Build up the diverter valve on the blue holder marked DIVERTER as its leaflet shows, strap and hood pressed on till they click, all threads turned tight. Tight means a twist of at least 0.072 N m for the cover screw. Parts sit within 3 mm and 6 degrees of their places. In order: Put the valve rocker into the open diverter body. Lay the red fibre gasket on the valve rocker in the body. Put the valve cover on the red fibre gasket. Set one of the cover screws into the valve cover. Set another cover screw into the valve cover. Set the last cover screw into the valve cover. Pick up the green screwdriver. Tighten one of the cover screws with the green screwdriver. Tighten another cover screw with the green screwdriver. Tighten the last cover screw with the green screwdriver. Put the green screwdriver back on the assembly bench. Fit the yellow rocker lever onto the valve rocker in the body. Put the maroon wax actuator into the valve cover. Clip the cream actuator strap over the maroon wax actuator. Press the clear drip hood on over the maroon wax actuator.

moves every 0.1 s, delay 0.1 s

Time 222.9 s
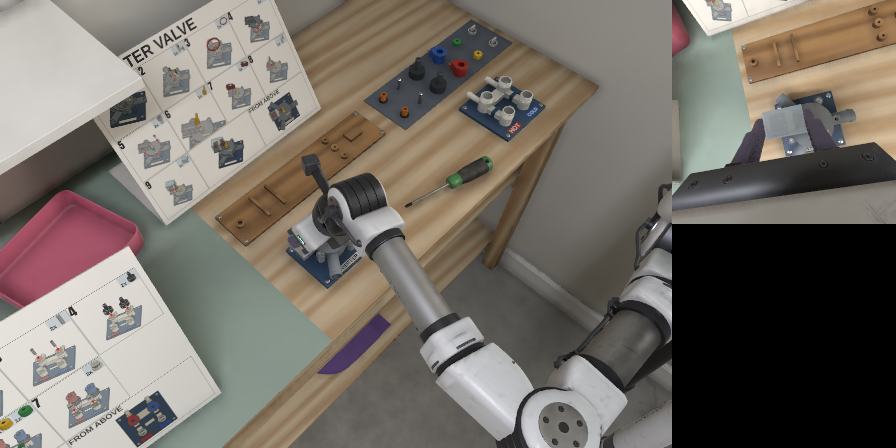C557 R489710381465587535571500570052e560667286

hold
hold
R500506500
R500503500
R500500500
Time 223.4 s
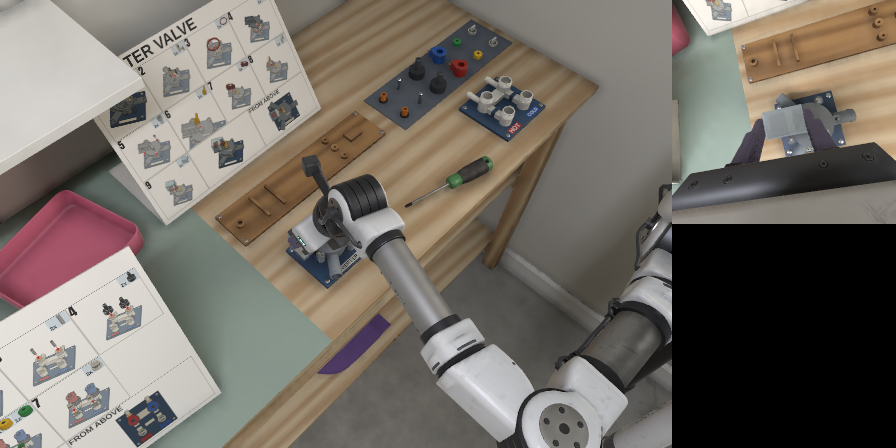C557 R489710381466587535571500570052e560667286

R500498500
hold
hold
hold
hold
R500499500500500499510
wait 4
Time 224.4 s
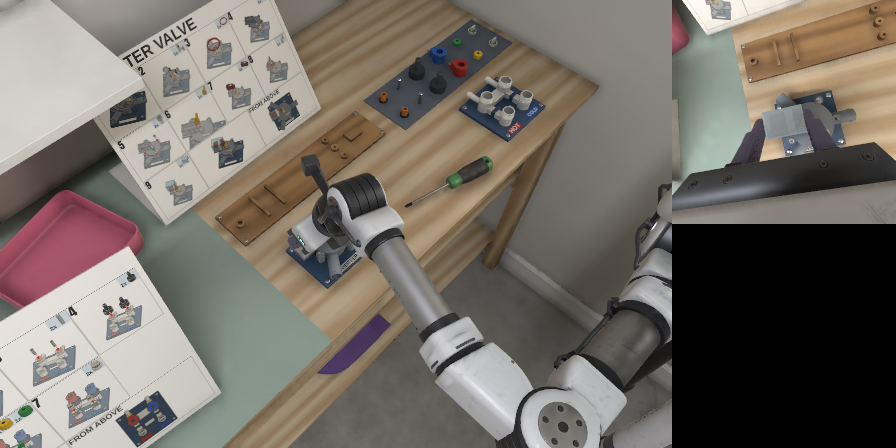C557 R489710381466587535571500570052e560667286

hold
hold
hold
R500501500
hold
hold
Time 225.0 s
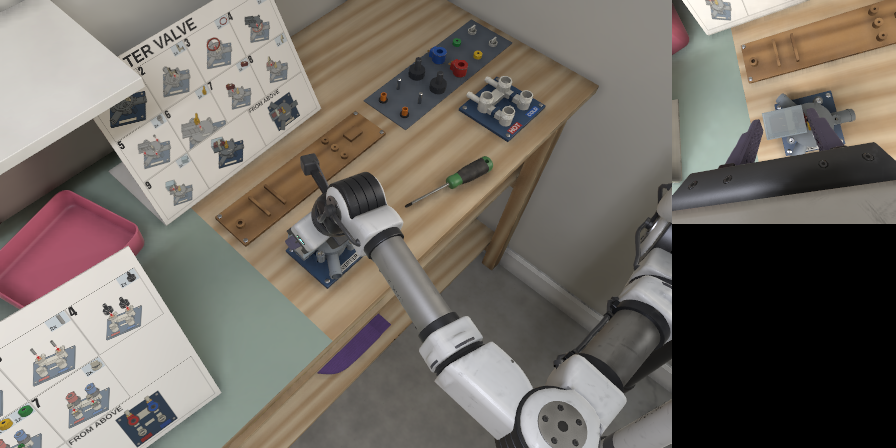C557 R489710381467588535571500570062e560667287

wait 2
R500489500
R501477502
R509468511
R517468523500500500523
R525472535
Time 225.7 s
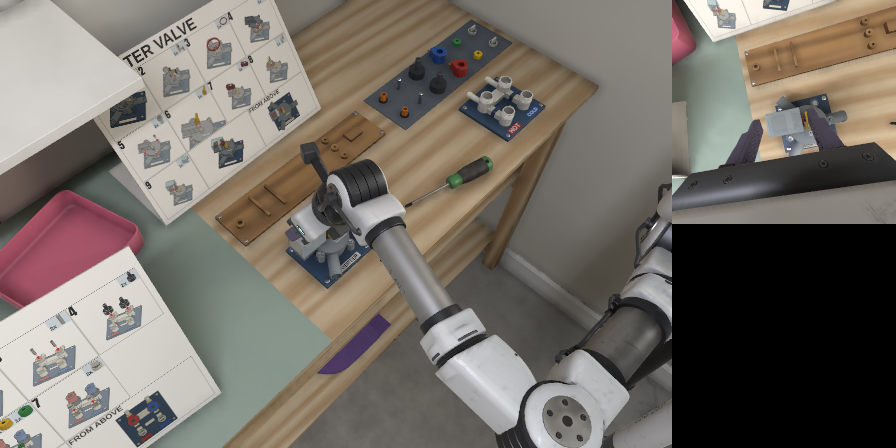C557 R491701384467588535571500570062e558660289

R530477541
R531482541
R528484537
R521488528500500500500
R514492518
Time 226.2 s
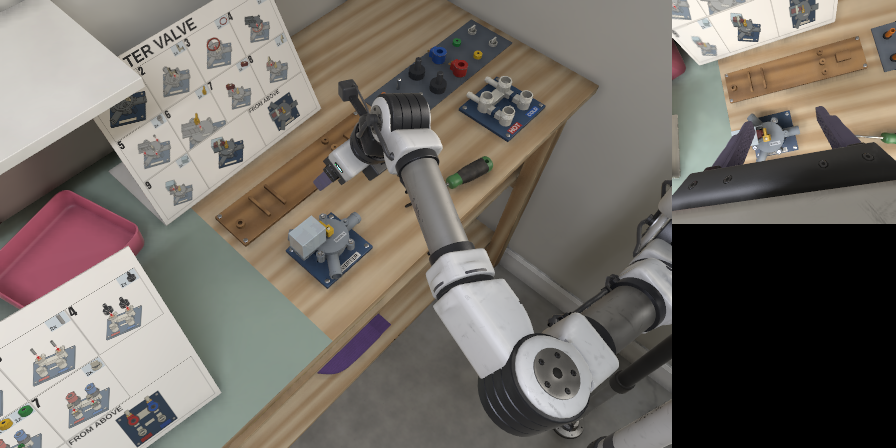C557 R506690403466588534571500570085e552650299

R507497509
R502499503
hold
hold
hold
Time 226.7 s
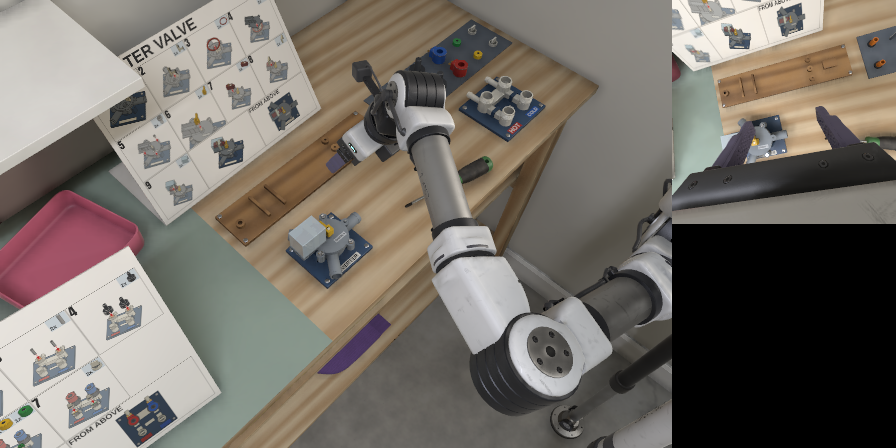C557 R508688407466588534571500570085e552649301

hold
hold
hold
hold
hold
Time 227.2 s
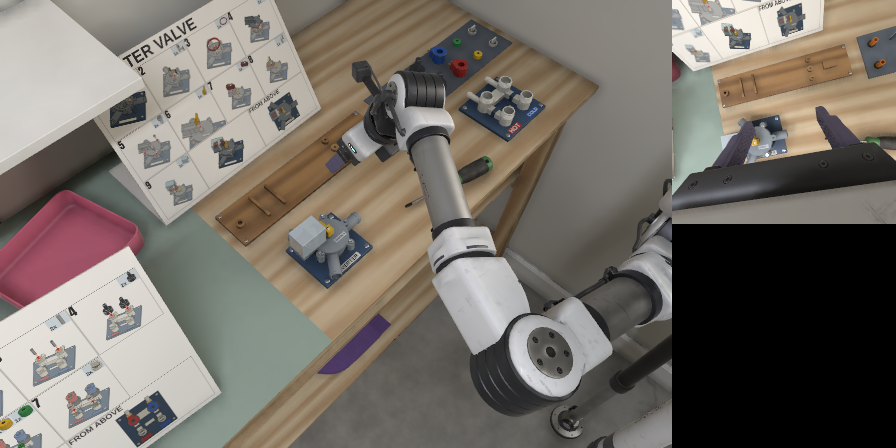C557 R508688407467588534571500570085e552649301

done
